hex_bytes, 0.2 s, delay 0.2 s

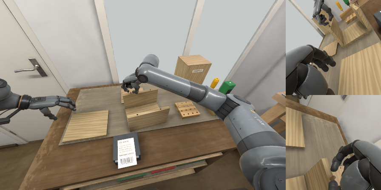R -68 406 461, 0 100 0, -87 0 50, 8, tips 17 30 108, 25 63 109, 6 45 72, -13 41 63. L -413 443 339, 22 97 13, -84 26 -48, 85, tips 17 4 123, 28 -97 125, 6 -98 125, -17 -97 122. Base. Head -8 43. Camera 575, 0 68 73, 100 0 0

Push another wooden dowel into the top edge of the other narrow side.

7126348848017F9866E6D80C8058008008008008008008008008008008008008008008008001E3800800800800800800800800800800800800800800800800800
